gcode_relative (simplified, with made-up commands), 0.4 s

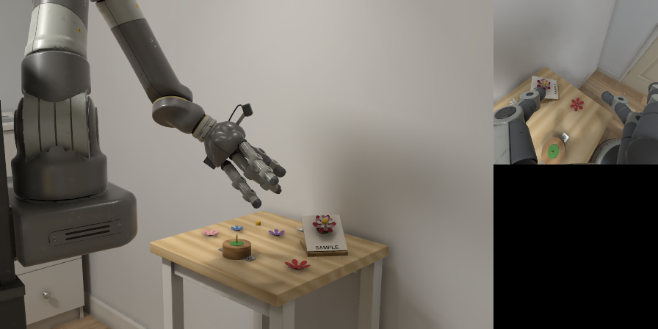R 547 41 212, 61 -55 -57, -69 -72 -5, 105, tips 0 -69 177, 30 124 157, 0 60 178, -30 124 157. Base. Camera -236 -923 500, 58 79 -20, 81 -59 0

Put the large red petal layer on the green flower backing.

G91 G1 X15.6 Y1.8 Z-19.9 A4.1 B7.7 C12.9 S99.7
M100 (thumb) 0.0 -0.8 -1.2
M100 (index) 0.0 3.4 -2.5
M100 (middle) 0.0 16.2 1.4
M100 (ring) 0.0 3.4 -2.5
